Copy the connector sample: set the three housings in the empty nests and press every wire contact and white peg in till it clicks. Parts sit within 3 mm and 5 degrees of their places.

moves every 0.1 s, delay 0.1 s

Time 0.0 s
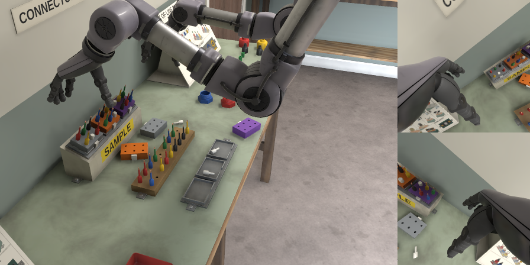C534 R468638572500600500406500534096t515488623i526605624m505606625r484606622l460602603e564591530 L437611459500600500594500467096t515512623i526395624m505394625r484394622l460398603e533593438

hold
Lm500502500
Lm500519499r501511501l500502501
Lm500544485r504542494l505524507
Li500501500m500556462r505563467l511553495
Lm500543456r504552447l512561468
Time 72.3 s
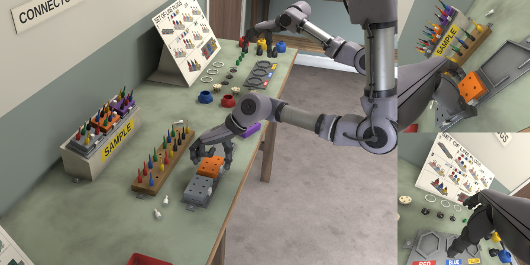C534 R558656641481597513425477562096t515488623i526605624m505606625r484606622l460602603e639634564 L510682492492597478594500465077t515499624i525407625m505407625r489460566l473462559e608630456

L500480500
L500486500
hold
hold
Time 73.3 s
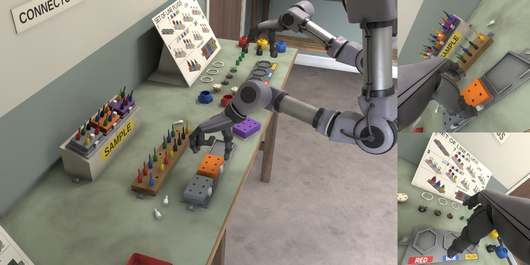C534 R563655643481597514428477565096t515488623i526605624m505606625r484606622l460602603e642634563 L510675496491597479592500462077t515499624i525407625m505407625r489460566l473462559e606630455

B490495434
B489495427
B488495423
B488494423
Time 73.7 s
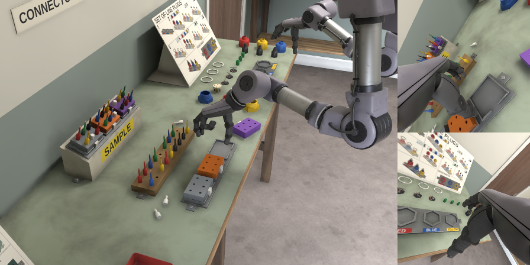C534 R590655653484597517440477577096t515488623i526605624m505606625r484606622l460602603e654634560 L512675518487597480584500446077t515499624i525407625m505407625r489460566l473462559e599630460

B489495427
B490495434
B491496443
B493497456
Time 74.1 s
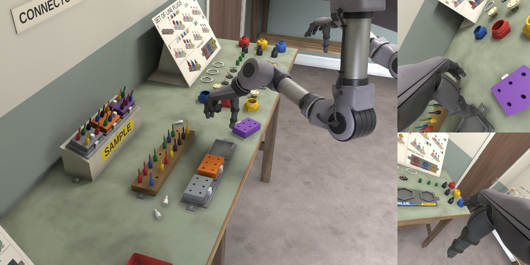C534 R624655657488597520458477588096t515488623i526605624m505606625r484606622l460602603e667634554 L519675541484597483571500430077t515499624i525407625m505407625r489460566l473462559e593630467

B496498472
B498499487
hold
hold
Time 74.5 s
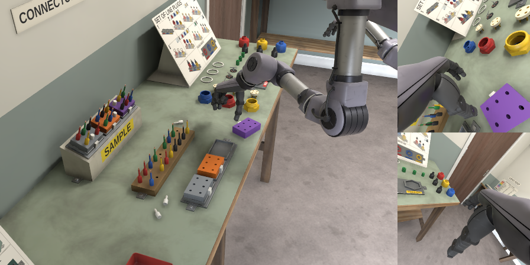C534 R639656657490597521466477591096t515488623i526605624m505606625r484606622l460602603e672634550 L524675551482597485564500423077t515499624i525407625m505407625r489460566l473462559e590630471

hold
hold
hold
L508494498502499498500
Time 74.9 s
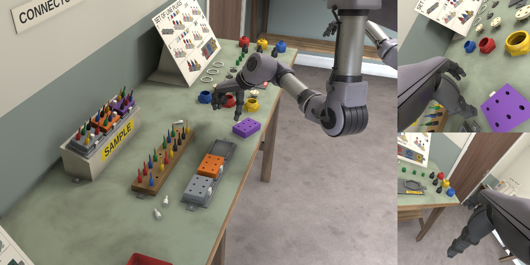C534 R638656657490597521466477591096t515488623i526605624m505606625r484606622l460602603e671634550 L524675551482597485565500424077t515499624i525407625m505407625r489460566l473462559e590630470

L517489495505498495500
L530490491509495490500
L538497488511494488500
L533507489509495490500
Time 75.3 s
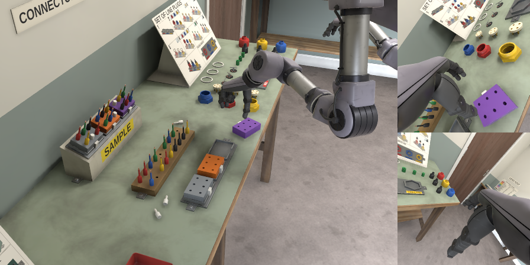C534 R638656657490597521466477591096t515488623i526605624m505606625r484606622l460602603e671634550 L532672549492599493568501427077t515499624i525407625m505407625r489460566l473462559e594628467

L520513493505497494500
L508511497502498496500
hold
hold
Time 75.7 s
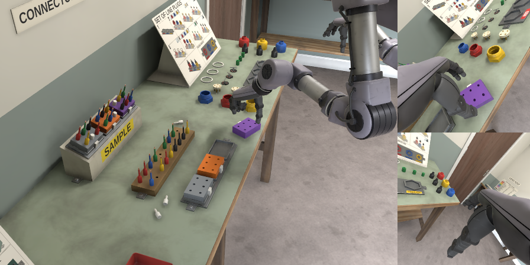C534 R638656657490597521466477591096t515488623i526605624m505606625r484606622l460602603e671634550 L540675547500600500571500430077t515499624i525407625m505407625r489460566l473462559e602625462

hold
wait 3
L499500500
hold
hold
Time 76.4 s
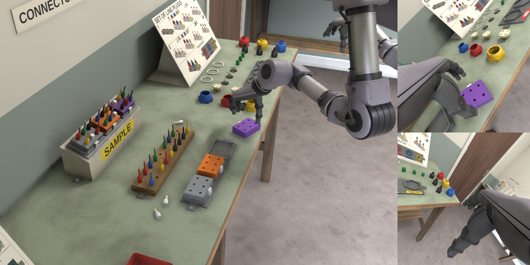C534 R639656657490597521466477591096t515488623i526605624m505606625r484606622l460602603e671634550 L540675547500600500571500430077t515499624i525407625m505407625r489460566l473462559e602625462

hold
L501509499t500501500i500499500m500499500
L501518499501500501500
L501521499
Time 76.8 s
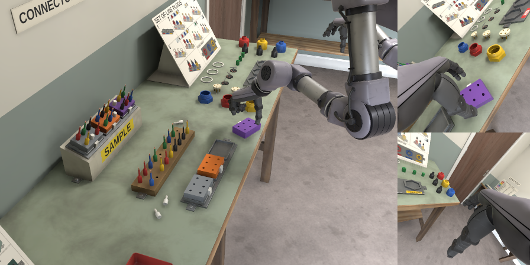C534 R638656657490597521466477591096t515488623i526605624m505606625r484606622l460602603e671634550 L540678546500600500571500430078t515500624i525407625m505407625r489460566l473462559e602625462

L501518500
L500513500
L500509500
L500504500
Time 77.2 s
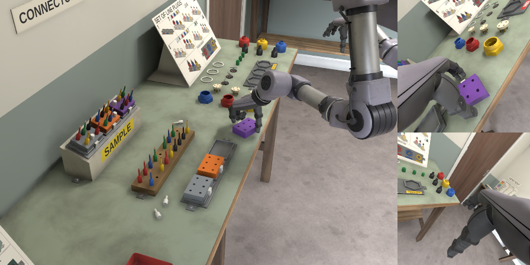C534 R638656657490597521466477591096t515488623i526605624m505606625r484606622l460602603e671634550 L540684546499600500571501430079t515500624i525407625m505406625r489460566l473462559e603625462

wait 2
Lt500497500i500502500m500502500
Lt500494500i499505500m500505500
hold
Lt500494500i499505500m500505500
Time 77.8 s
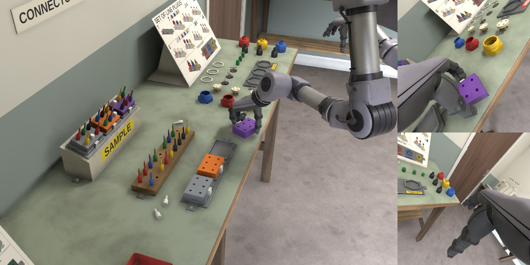C534 R638656657490597521466477591096t515488623i526605624m505606625r484606622l460602603e671634550 L540685546499600501571501430072t515497624i524410625m505409625r489460566l473462559e603625462

Lt500495500i499505500m500505500
Lt500495500i500505500m500505500
Lt500495500i500505500m500505500
Lt500495500i500505500m500505500
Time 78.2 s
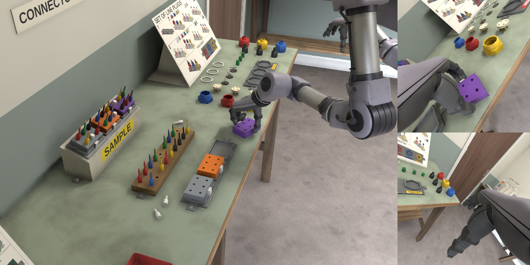C534 R638656657490597521466477591096t515488623i526605624m505606625r484606622l460602603e671634550 L540685546499600500571501430061t515491624i524416625m505415626r489460566l473462559e603625462

Lt500499500i500501500m500501500
Lt501487499i500506500m500505499r500500499l500500499
Lt501474496i499511499m500511497r500500497l500500497
Lt502466493i499516498m500515496
Lt502468494r500500497
Lt503467494i499518498m500517497r500500497l500500498
Lm500517496l500500498
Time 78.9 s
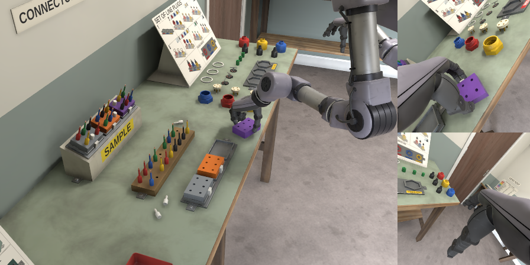C534 R638656657490597521466477591096t515488623i526605624m505606625r484606622l460602603e671634550 L540685546499600500571501430057t514489624i524417625m505417625r489460563l473462556e603625462

Lr500500497l500500498
Lt504467493r500499497l500499498
L500499500
L500492500r500499498l500499498
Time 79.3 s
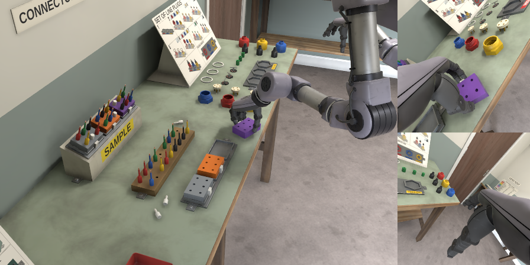C534 R638656657490597521466477591096t515488623i526605624m505606625r484606622l460602603e671634550 L540685546499600500571501430057t514489624i524417625m505417625r489460559l473462554e603625462

L500484500
L499475500499501500500r500499498l500499498
L499471499498504500500
L499481497495511500500
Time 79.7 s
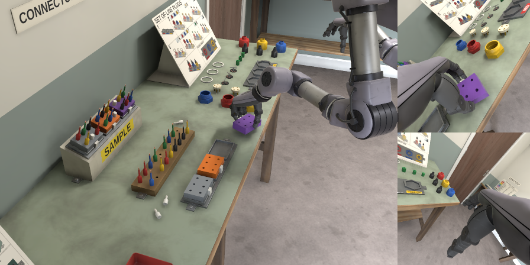C534 R639656657490597521466477591096t515488623i526605624m505606625r484606622l460602603e671634550 L540679546499600500571500429057t515489624i524417625m505417625r488459557l472461552e602625462

L499495494492519499500
L498506492490524499500
L497508491489527499500
L497509490489527499500
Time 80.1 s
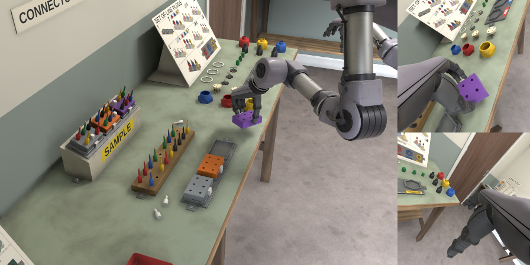C534 R639656657490597521466477591096t515488623i526605624m505606625r484606622l460602603e671634550 L540675544499600490553492415057t515489624i524417625m505417625r488458556l472460551e593624458

L497508490490527499500
L496507489491527499500
L496506489492527499500
L495505488492528498500
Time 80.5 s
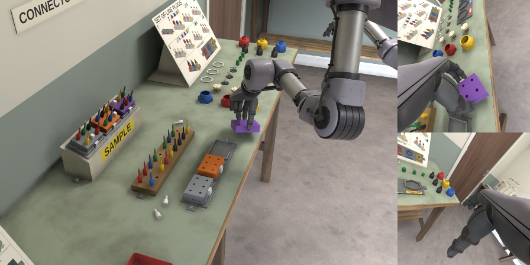C534 R639656657490597521466477591096t515488623i526605624m505606625r484606622l460602603e671634550 L538679539493597477517479404057t515489624i524417625m505417625r488458556l472460551e579621454

L495505487492528498500
L493503487493528498500
L493502487493528497500
L492501487494528496500
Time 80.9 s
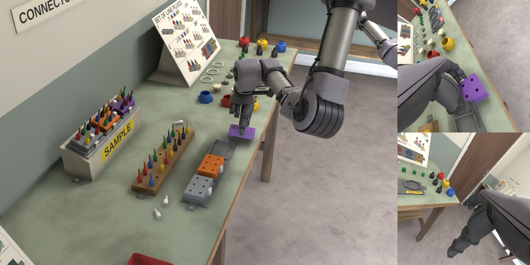C534 R638656657490597521466477591096t515488623i526605624m505606625r484606622l460602603e671634550 L536681534485595471478468408057t515489624i524417625m505417625r488458556l472460551e567617452

L492500487495528496500
L491498486495528496500
L491497486496528495500
L490496486496528494500
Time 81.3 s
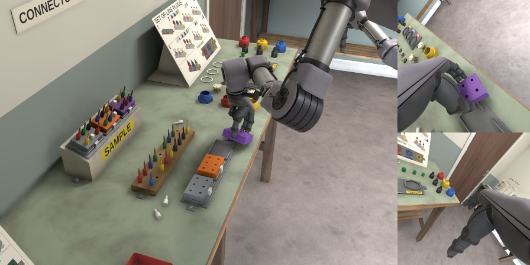C534 R638656657490597521466477591096t515488623i526605624m505606625r484606622l460602603e671634550 L533681528478593471443464426057t515489624i524417625m505417625r488458556l472460551e554611452

L489495486497528493500
L489493488498528493500
L489492488499528492500
L488491488500528491500
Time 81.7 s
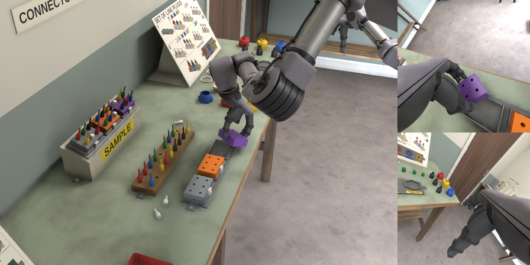C534 R638656657490597521466477591096t515488623i526605624m505606625r484606622l460602603e671634550 L528679523476594477416468456057t515489624i524417625m505417625r488458556l472460551e543605453

L488490488501527490500
L488489489501527489500
L488488490502526489500
L488489492504525488500
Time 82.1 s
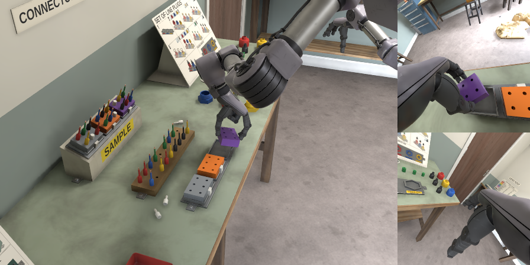C534 R638656657490597521466477591096t515488623i526605624m505606625r484606622l460602603e671634550 L524675518482597486402480493057t515489624i524417625m505417625r488458556l472460551e533597455

L487492492505525487500
L489502494505521488500
L493512496505516490500
L498519498503509494500
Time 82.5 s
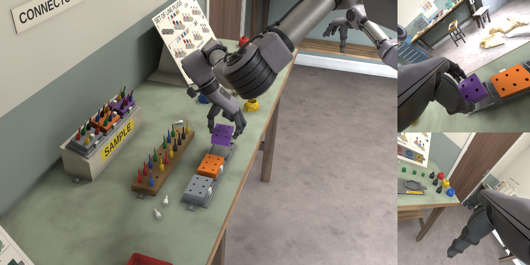C534 R638656657490597521466477591096t515488623i526605624m505606625r484606622l460602603e671634550 L519672516496600497403497525057t515489624i524417625m505417625r488458556l472460551e529595458

L499520499
L500514500
hold
hold
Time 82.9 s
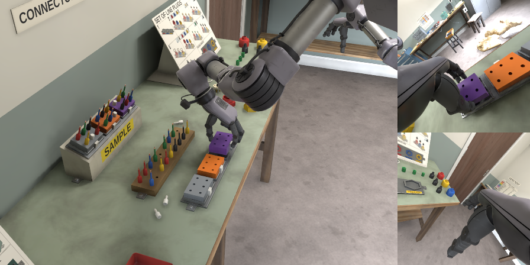C534 R639656657490597521466477591096t515488623i526605624m505606625r484606622l460602603e671634550 L519680515501600500406501533057t515489624i524417625m505417625r488458556l472460551e535605462

hold
L500501500500500501500
L500502500499501501500
L500503500499501502500
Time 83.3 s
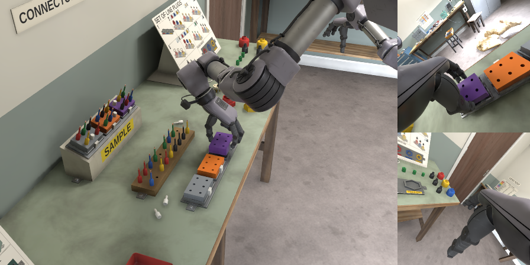C534 R638656657490597521466477591096t515488623i526605624m505606625r484606622l460602603e671634550 L519680515500600500406500533057t515489624i524417625m505417625r488458556l472460551e535605462

L500503500
L500504499
L500505499
L500505500
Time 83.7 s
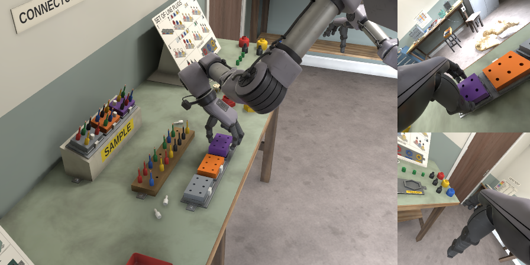C534 R638656657490597521466477591096t515488623i526605624m505606625r484606622l460602603e671634550 L519681515499600499406499534057t515489624i524417625m505417625r488458556l472460551e537607463

L500504500
L500504500
L500503500
L500502500
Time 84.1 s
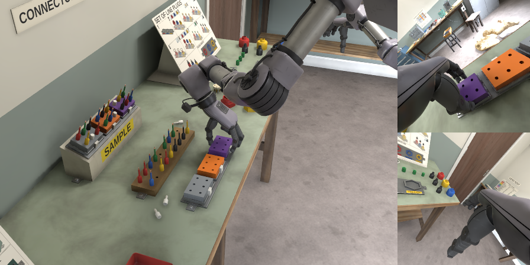C534 R638656657490597521466477591096t515488623i526605624m505606625r484606622l460602603e671634550 L519683515499600499406499534057t515489624i524417625m505417625r488458556l472460551e538609464

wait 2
Lt501483498i499509499m500508499
Lt500499500i500500501m500501500
Lt500501500i500499500m500499500
hold
L500500500t500501500i500499500m500499500
Li500499500m500499500
